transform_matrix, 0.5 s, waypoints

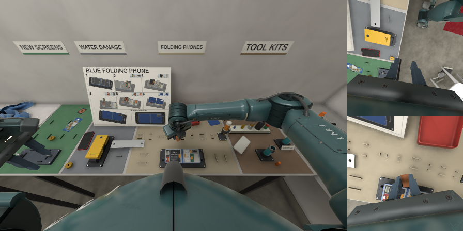R 430 -16 883, 23 0 -97, 46 -88 11, 20. L 251 388 1031, 0 -1 -100, -100 1 0, 32. Base. Head 0 46. Camera 110 0 1357, 69 0 -72, 0 -100 0
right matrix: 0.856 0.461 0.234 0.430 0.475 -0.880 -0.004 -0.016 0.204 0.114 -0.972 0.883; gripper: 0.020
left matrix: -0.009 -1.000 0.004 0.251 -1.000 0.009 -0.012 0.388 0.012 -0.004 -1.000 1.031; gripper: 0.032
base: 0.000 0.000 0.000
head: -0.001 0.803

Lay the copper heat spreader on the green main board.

right matrix: 0.998 0.052 0.040 0.358 0.052 -0.999 -0.005 -0.097 0.039 0.007 -0.999 0.873; gripper: 0.014
head: 0.001 0.801
